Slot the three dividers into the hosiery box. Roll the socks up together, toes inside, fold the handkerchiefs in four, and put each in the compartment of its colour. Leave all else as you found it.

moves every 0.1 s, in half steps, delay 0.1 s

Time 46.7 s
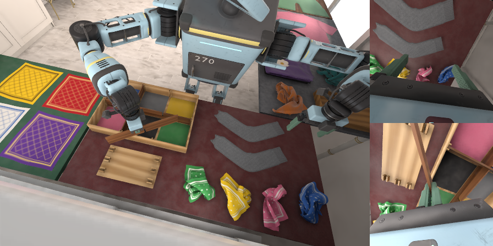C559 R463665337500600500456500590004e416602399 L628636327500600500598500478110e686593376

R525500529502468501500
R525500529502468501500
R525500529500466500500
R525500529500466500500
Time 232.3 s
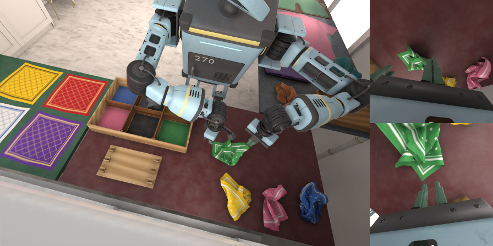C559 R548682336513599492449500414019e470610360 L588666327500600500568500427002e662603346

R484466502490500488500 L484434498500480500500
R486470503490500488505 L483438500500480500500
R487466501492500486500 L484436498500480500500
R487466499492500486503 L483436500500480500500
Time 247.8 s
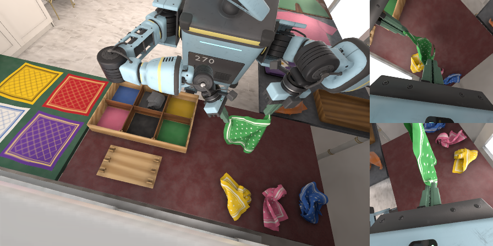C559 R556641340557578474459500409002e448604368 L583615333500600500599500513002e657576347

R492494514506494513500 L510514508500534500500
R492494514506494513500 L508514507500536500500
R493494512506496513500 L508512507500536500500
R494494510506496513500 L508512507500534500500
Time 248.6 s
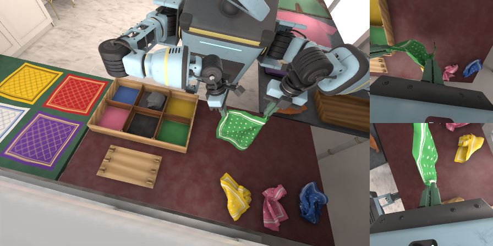C559 R552639346541590484466499406002e453594366 L587621337500600500591500458002e661582349

R496494511505496515500 L507512509500536500500
R496496511503496514500e517474496 L506514511500536500500
R496496511504496512500 L506514511500534500500
R495494513506494513500 L506512511500534500500
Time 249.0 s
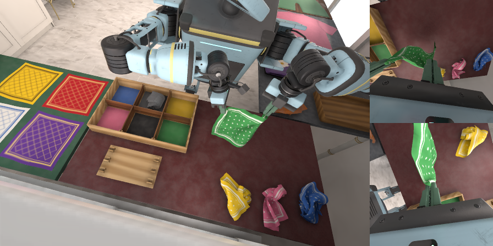C559 R551638348532594488468499405002e456591365 L588624339500600500578500438002e663584349

R496492511505494515500 L507512509500534500500
R496494511503496514500 L507514509500534500500
R498494512503496514500 L505514510500536500500e509502505
R495494513506496513500 L505512510500536500500e509504505
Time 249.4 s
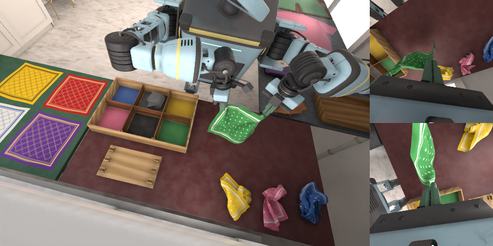C559 R550636350523597492472498404002e460587364 L590627341500600500559500419002e664587350

R495494513506496513500 L506512511500534500500e510506506
R496494511506496513500 L506514511500534500500e509508505
R496492511503496514500 L507512509500534500500e507508505
R496494511503496514500 L507512509500534500500e509514504
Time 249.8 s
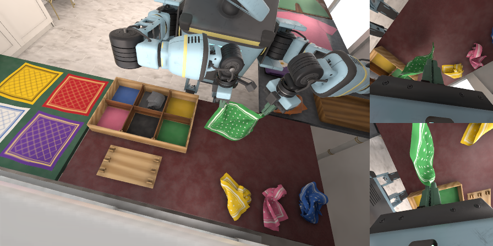C559 R549635353513599496475499403002e464583363 L591629343500600500536501407002e666588351

R496494511506496513500 L506514511500534500500e509514504
R496494511506496513500 L505514510498534499500e507512503
R496492509502496511500 L503508508498528499500e503502503
R497496507501496509500 L504506506500520500500
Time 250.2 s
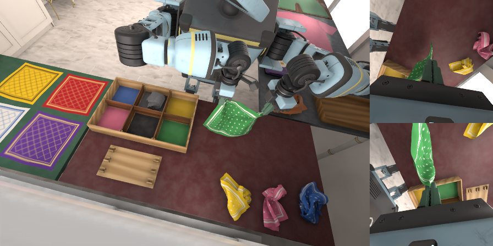C559 R548633355503600499477500403002e468581363 L592632345500600500511500401002e668590352

L503506503
L500502500500504500500
hold
L500500500500500500500
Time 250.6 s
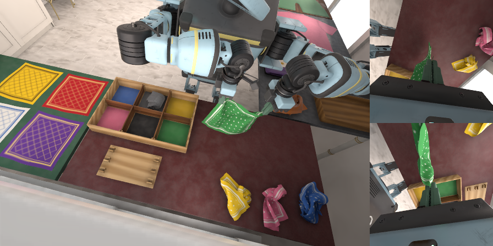C559 R547633356500600500478500402002e470579363 L593633346500600500504500400002e668591353

L500500500
hold
hold
hold
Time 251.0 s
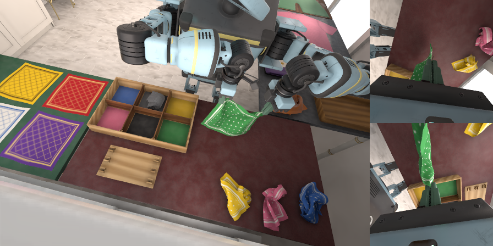C559 R547633356500600500478500402002e470579363 L593633346500600500505500400002e668591353

hold
hold
hold
hold
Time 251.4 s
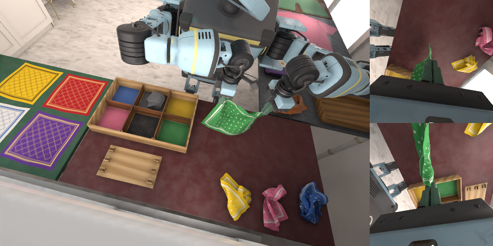C559 R547633356500600500478500402002e470579363 L592633346500600500505500400002e668591353

hold
hold
hold
hold
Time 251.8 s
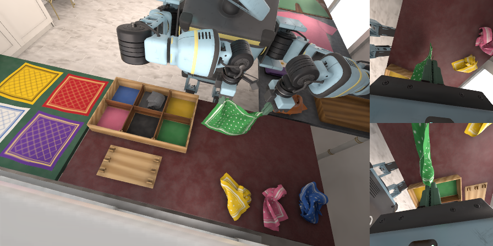C559 R547633356500600500478500402002e470579363 L592633346500600500505500400002e668591353

hold
R500508496 L502506494500502500500
R497516490 L502514488
R496526483502500501500 L503524482500504500500
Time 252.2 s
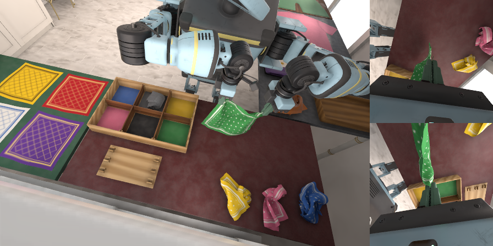C559 R547634355500600500478500402002e470579363 L593634345500600500504500400002e668591353

R493530478 L503532475500506500500
R494534476 L504534474500506500500
R492534476 L502534473498506499500
R493532474 L500532472
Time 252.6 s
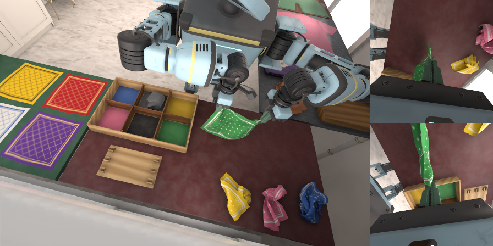C559 R546642350500600501478501402002e469585361 L593642339500600500500500400002e669595352

R493532474 L498532471
R493532474 L496532473500502500500
R494532472 L494532472
R494532472 L494530472500502500500
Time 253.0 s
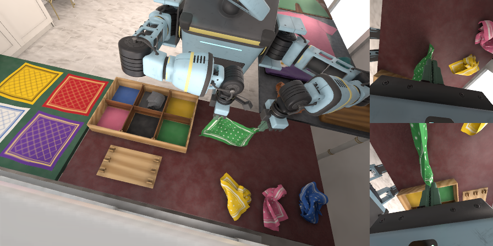C559 R545648345500600501478501402002e469588361 L592648334500600500498500400002e668598351

R494532472 L496532473
R494530472e501512498 L496530473498502499500
R494532472 L494532472
R494530472 L494530472500502500500
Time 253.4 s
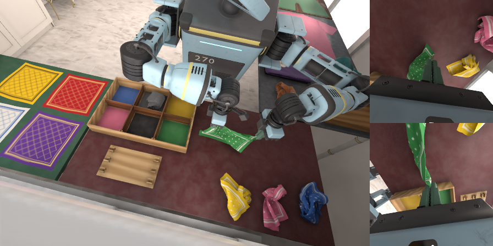C559 R543655338500600501479501402002e469592360 L591654328500600500497500400002e665601349

R493532474 L494530472500502500500
R494530472 L494532472e488506491
R494530472 L494532472
R494530472 L494530472499502502500
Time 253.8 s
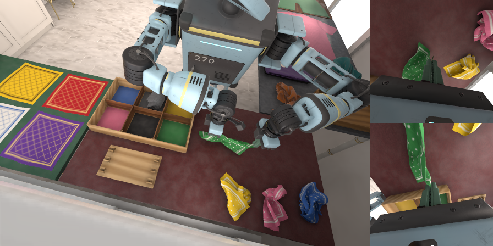C559 R542661332500600501479501402002e470597360 L590661321500600500496500400002e663603347

R494534472 L496532473
R494532472 L494530470
R492530471500502500500 L494530472
R492530471 L494530472
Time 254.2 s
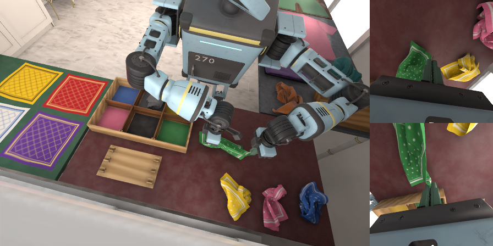C559 R540669325500600501478501402002e472602359 L588669314500600500496500400002e659607344

R492530471 L494530472498500499500
R494532472 L494530472
R494530472 L494530472
R494532472 L494530472
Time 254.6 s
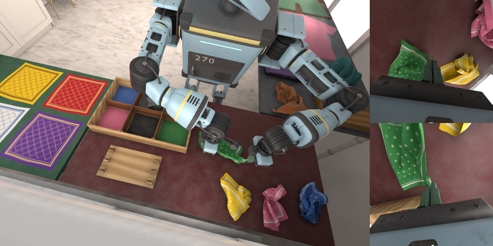C559 R539675320500600501478501402002e473606359 L587675309500600500496500400002e656609343

R494530472e511512498 L496530473
R493524478 L496524477e485504490
R496516483 L498518484
R499506491 L497504490
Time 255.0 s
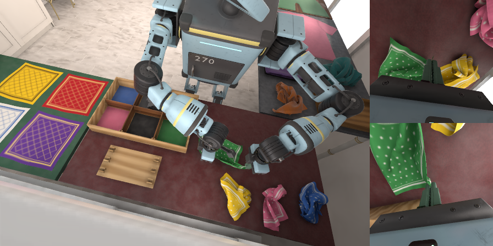C559 R538681314500600501478501402002e476609358 L586681303500600500496500400002e652612340

hold
L500500500
hold
R499498502 L500498500
R500488506 L502488505
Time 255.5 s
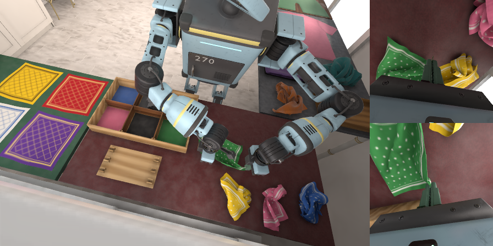C559 R538681314500600501478501402002e477610358 L586681303500600500496500400002e652612340

R501474513 L506474513
R503458520 L511458521
R503448527 L513448527
R504442529500498500500 L515444527
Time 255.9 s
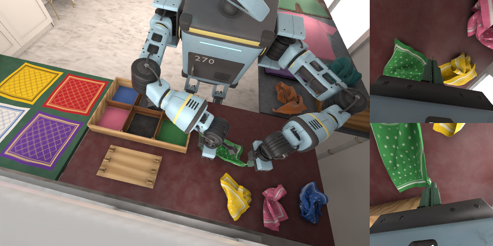C559 R538675317500600500478500402002e474607358 L587674306500600499496499400002e654610341

R506442530e483460504 L515444529
R505444532 L513444528503500499500
R504444534 L514444531
R505446536503500499500 L514448537504500500500
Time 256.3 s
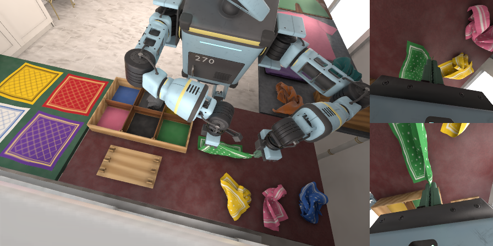C559 R539662324500600500479500402002e471599359 L590662312500600500496500400002e660605345

R508448541507500498500 L512450541507500498500
R509452544509500499500 L511452543510498497500e512476509
R510454547509500499500e494474504 L513454546510498497500e513476511
R509454549510498497500e496474505 L512456547510498497500e513480511
